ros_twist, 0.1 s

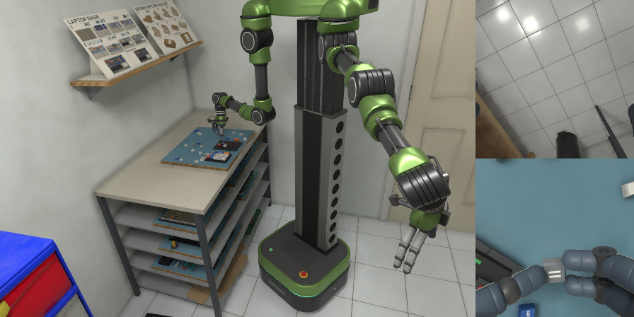R 142 -589 72, 7 -45 -89, -25 -87 43, 12, tips 0 -15 129, 12 14 130, -12 14 130. L 467 760 295, 0 0 -100, -100 0 0, 126, tips 0 75 145, 12 -74 147, -12 -74 147. Base. Camera 1117 954 906, -51 -70 -49, -77 63 -10

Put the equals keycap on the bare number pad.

right_twist: {linear: {x: 0.033, y: 0.144, z: -0.026}, angular: {x: 0.91, y: -0.30, z: -1.52}}
right_gripper: {position: 0.000}
right_thumb: {thumb_x: 0.000, thumb_y: 0.000, thumb_z: 0.000}
right_index: {index_x: 0.000, index_y: 0.000, index_z: 0.000}
right_middle: {middle_x: 0.000, middle_y: 0.000, middle_z: 0.000}
left_twist: {linear: {x: 0.000, y: 0.000, z: 0.000}, angular: {x: 0.00, y: 0.00, z: 0.00}}
left_gripper: {position: 0.126}
left_thumb: {thumb_x: 0.000, thumb_y: 0.000, thumb_z: 0.000}
left_index: {index_x: 0.000, index_y: 0.000, index_z: 0.000}
left_middle: {middle_x: 0.000, middle_y: 0.000, middle_z: 0.000}
cmd_vel: {linear: {x: 0.000, y: 0.000}, angular: {z: 0.00}}
